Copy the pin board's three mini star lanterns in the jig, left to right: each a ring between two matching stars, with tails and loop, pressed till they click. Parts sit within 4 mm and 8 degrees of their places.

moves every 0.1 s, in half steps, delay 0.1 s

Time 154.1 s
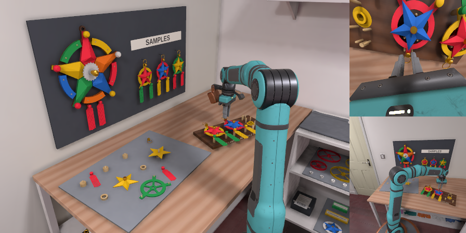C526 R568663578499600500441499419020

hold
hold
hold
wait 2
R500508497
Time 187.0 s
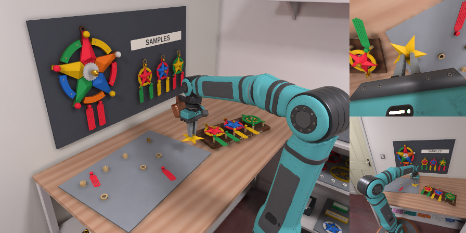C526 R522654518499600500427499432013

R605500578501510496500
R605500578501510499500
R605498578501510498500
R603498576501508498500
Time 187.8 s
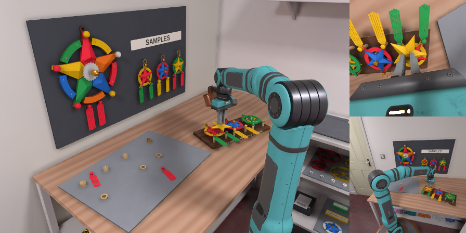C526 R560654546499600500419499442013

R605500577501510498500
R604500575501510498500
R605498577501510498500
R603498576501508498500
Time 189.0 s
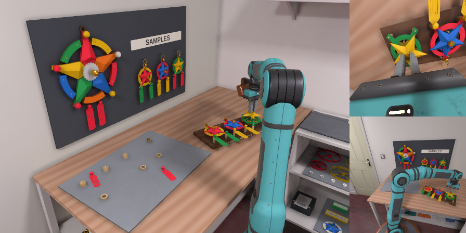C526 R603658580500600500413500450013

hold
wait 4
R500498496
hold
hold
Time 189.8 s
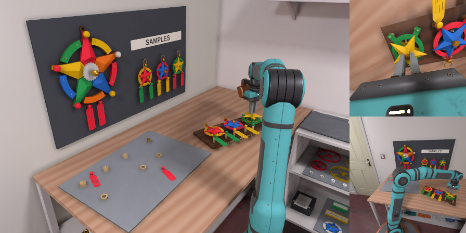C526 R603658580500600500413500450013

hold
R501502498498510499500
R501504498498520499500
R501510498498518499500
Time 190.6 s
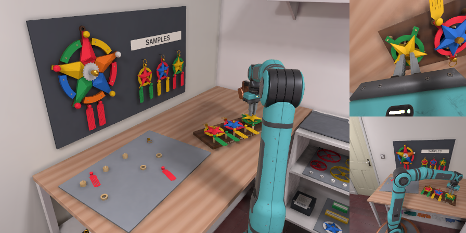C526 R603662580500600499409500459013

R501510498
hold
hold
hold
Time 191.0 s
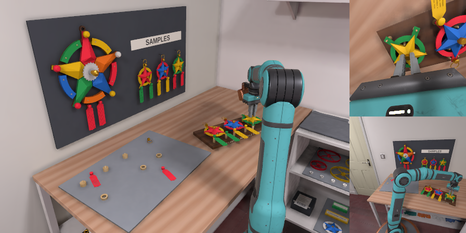C526 R603663580500600499409500458013

R501510498
R501520498
R501530498
R501536498
R501538498
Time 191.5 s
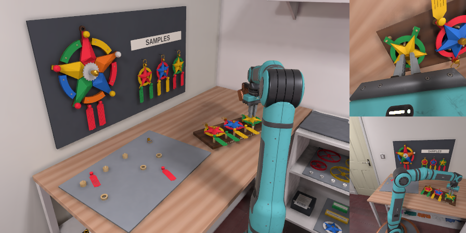C526 R603664580500600500409501458013

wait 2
R501518498
R501502498
R502498496
R502498496500500500513
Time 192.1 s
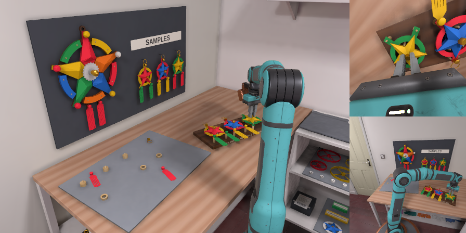C526 R603664580500600499409500458013

hold
hold
hold
hold
hold
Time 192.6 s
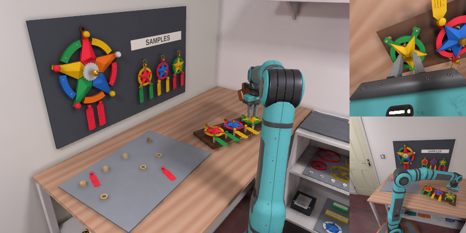C526 R603664579500600499409500458026

R494482493
R486468487
R459462464
R434472443
R411482424
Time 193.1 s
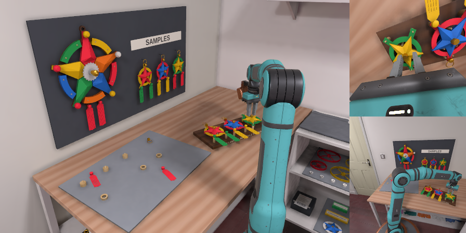C526 R597659574501600499409500458026

R405490419502498501500
R404496416
R403498415499496502500
R401498414499496502500
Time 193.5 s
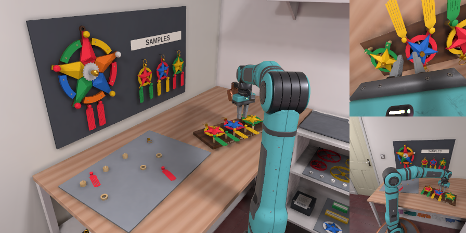C526 R579658560501600500410501457026

R401496415499494502500
R401496414
R401498415499496502500
R401498416499496502500
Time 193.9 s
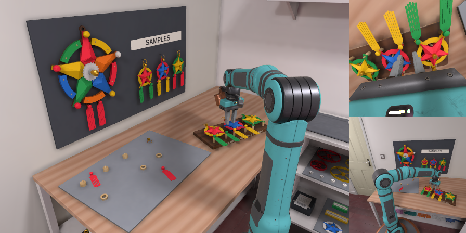C526 R563658546501600500411501455026

R401498416499496502500
R402498415499496502500
R400496415499496502500
R400496415499496502500
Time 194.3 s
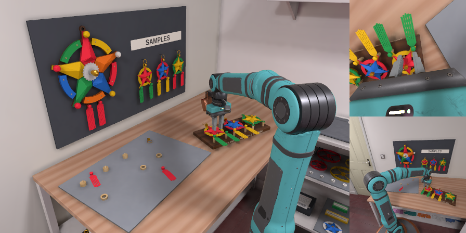C526 R545658531501600500412501452026

R400496416499496502500
R401498415501496503500
R400498416501496503500
R401498416499496502500
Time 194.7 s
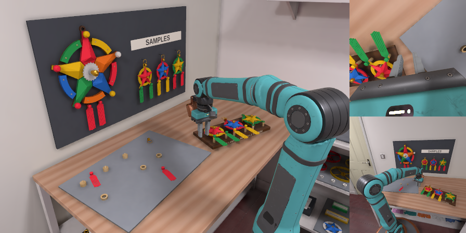C526 R527658516501600500413501450026

R400498417499496502500
R400498418499496502500
R400498417499496502500
R401502416499496502500
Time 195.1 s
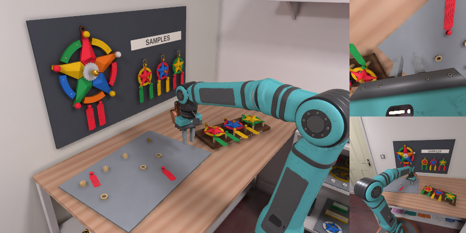C526 R509658501501600501415501448026

R402510419499496502500
R411526428
R424540437499498502500
R447546457
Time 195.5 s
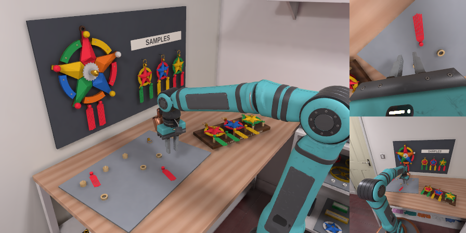C526 R491661487501600501416501446026

R470544473
R488538490
R496534495
R498522499
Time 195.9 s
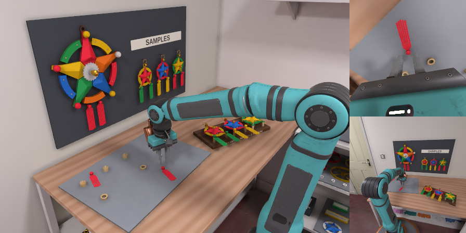C526 R486670482500600500416501446026

hold
hold
hold
R504506498
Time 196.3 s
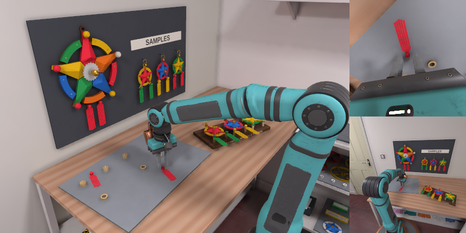C526 R486672482500600500416500446026

R506514499
R506522499
R503522499
R501516498
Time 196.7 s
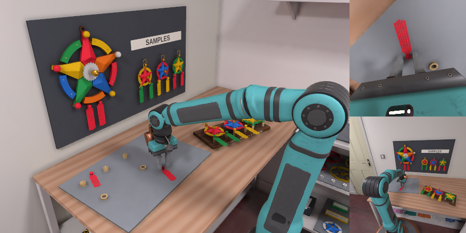C526 R486676482500600500416500446026

R501508498
hold
hold
R501498498500500500483
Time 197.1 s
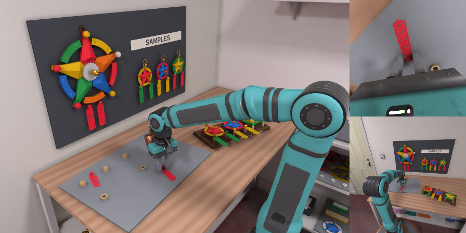C526 R486677482500600500416500446026

hold
hold
hold
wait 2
R502478501
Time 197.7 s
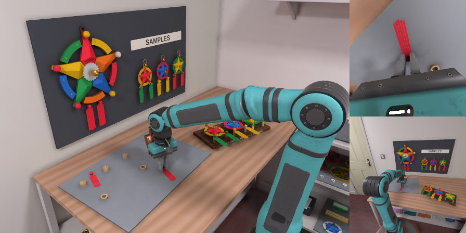C526 R486677482500600500416500446012

R505456503
R518426512
R536414521
R564420541
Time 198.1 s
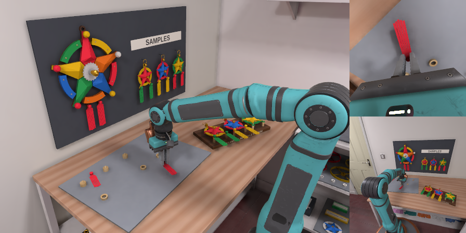C526 R489666484500600500416500446012

R587440556
R601466568
R608484572
R610494576501502498500
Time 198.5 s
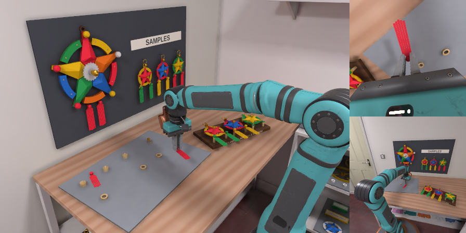C526 R505658495499600499416499446012

R610498576
R611500576
R611500575501502498500
R611500575
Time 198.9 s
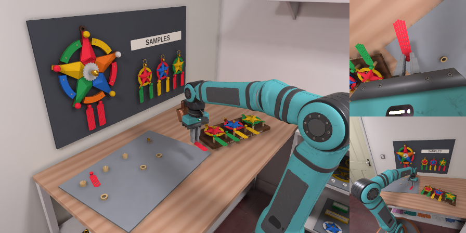C526 R528657511499600499415499447012

R611500575
R612500574502502497500
R611500576
R611500575
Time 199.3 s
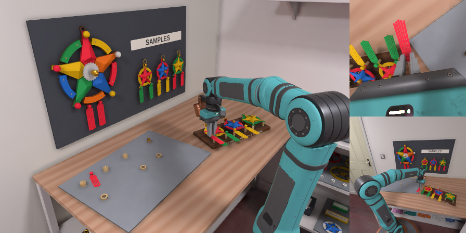C526 R545657523499600500415499448012

R611502575501502498500
R613500576
R612500574
R611500575501502498500
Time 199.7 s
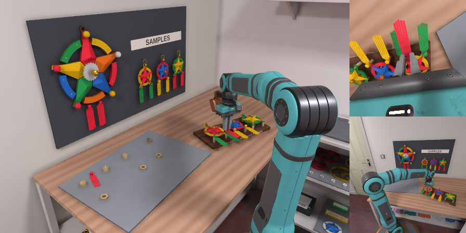C526 R565658537499600500414499449012

R611500575
R611500575501502498500
R610500573
R603504569
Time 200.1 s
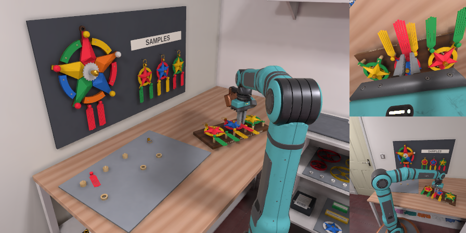C526 R585658551499600500413499450012

R595506564
R575510550
R553514535
R535518520
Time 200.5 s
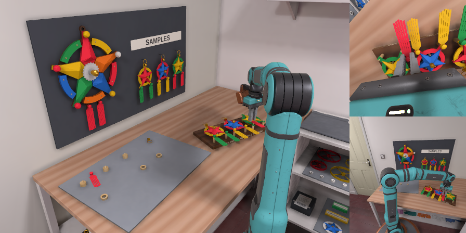C526 R600660561500600500413500450012

R519522511
R510516503
hold
hold
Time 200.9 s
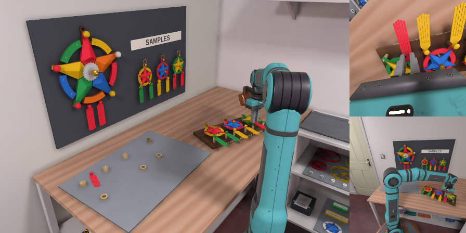C526 R602663563500600500413500450013

R501498498
hold
hold
hold
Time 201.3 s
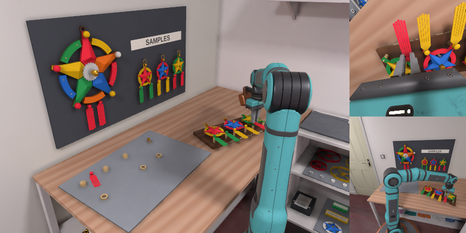C526 R602663563500600500413500450013

R501500498500502500500
R501504498
R501508498
R501510498
R501508498
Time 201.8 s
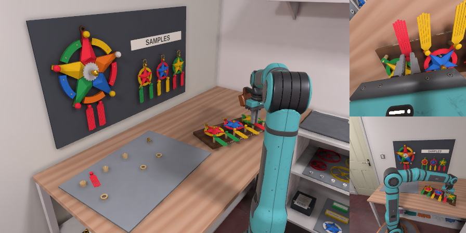C526 R602665563500600500413500451013

R501508498
R501506498
hold
R499500497
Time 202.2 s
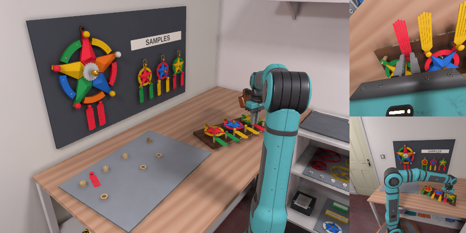C526 R602666563500600500413500451013

hold
hold
hold
R501498498502502501510
R501498498502502501507
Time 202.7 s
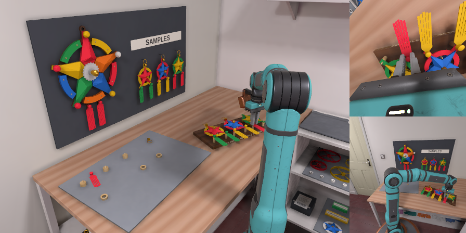C526 R602666563500600500413500451021

hold
hold
R501494498
R502482497
R501470498
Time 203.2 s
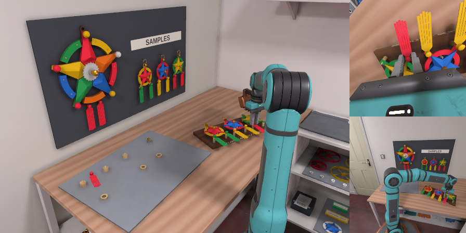C526 R602666563500600500413500451020

R499474502
R497488505
hold
hold
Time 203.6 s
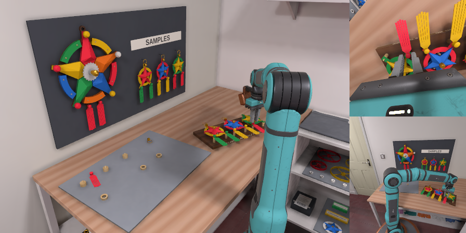C526 R602663564500600501413500451020

R501498498
R501498498500500500480
hold
hold
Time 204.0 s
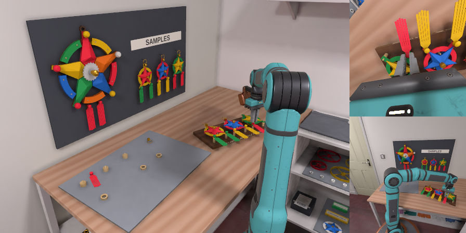C526 R602663564500600500413500451000

hold
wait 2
R501510498
R501522498
R501532498
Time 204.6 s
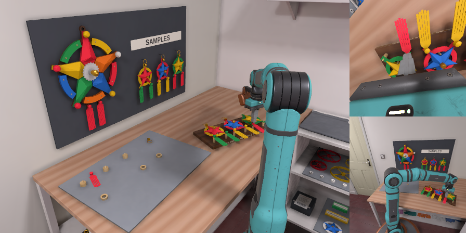C526 R602664564500600500413500451000

R501534498
R501536498
hold
hold
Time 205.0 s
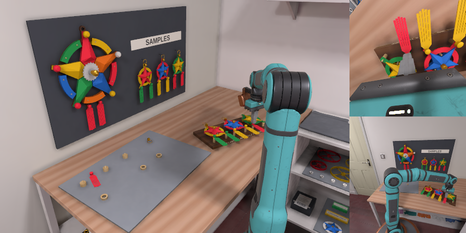C526 R602665564500600501413501451000

hold
hold
R501516498
R496496495497500501526
R477474485
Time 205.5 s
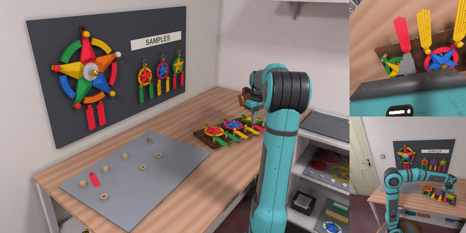C526 R601664564500600500413500451005

R448456471
R417454456
R395470446
R385488443
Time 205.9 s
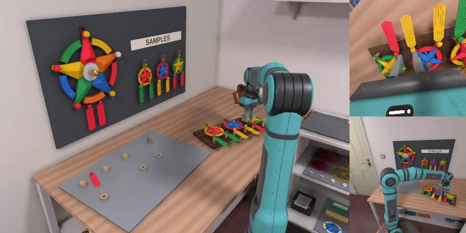C526 R586658556500600500413500451026

R383494442
R383496442
R382498441499498502500
R382498441
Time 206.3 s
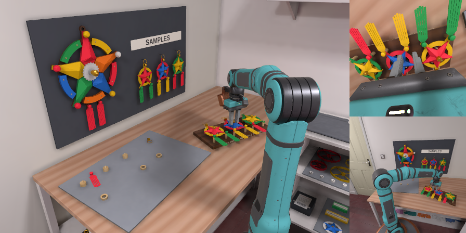C526 R567658547501600500413501451026

R382498441
R383496443
R381498442
R381498442
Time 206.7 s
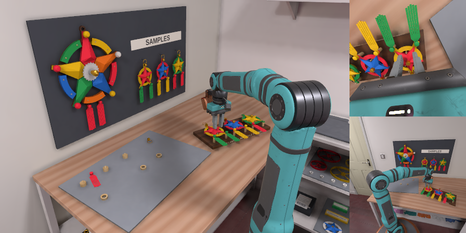C526 R545658537501600500413501451026

R381498442
R381496442
R381496442
R381498442
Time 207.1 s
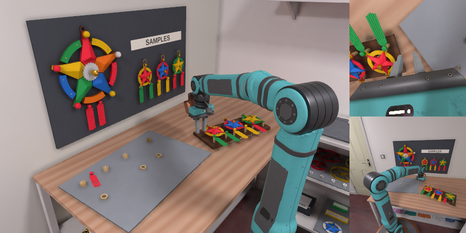C526 R523658527501600500413501451026

R381498442
R381498442
R381496442
R381498442
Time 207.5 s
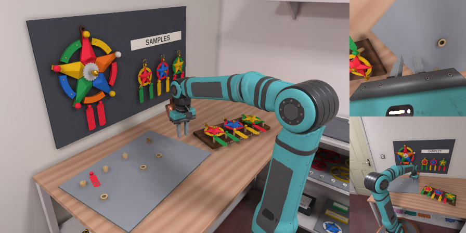C526 R502658516501600500413501451026

R381498442
R381498442
R381498442499498502500
R380498443
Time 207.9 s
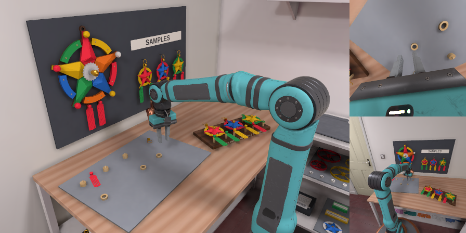C526 R477658505501600500413501450026

R380498443
R381498443
R381496442
R381498442
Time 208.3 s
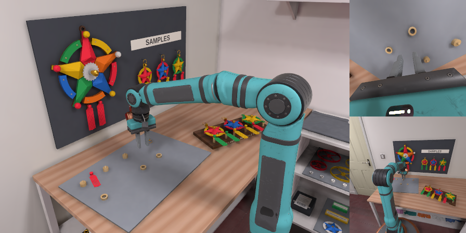C526 R459658496500600500414501450026

R381498442
R381498442
R381498442
R381502442
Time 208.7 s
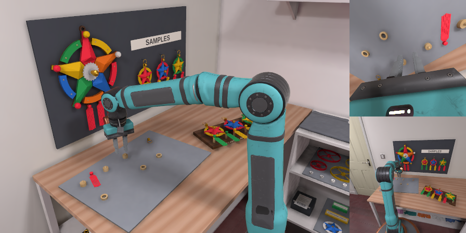C526 R437658485500600500413500450026

R383510446
R395526450
R411540458
R439546469
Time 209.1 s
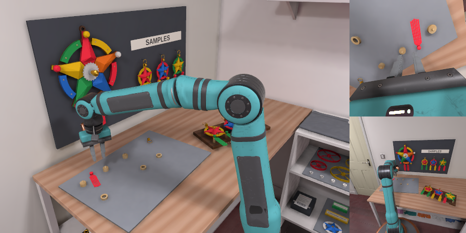C526 R417662476500600500414500450026

R464544482
R485540494
R495534497
R500520500
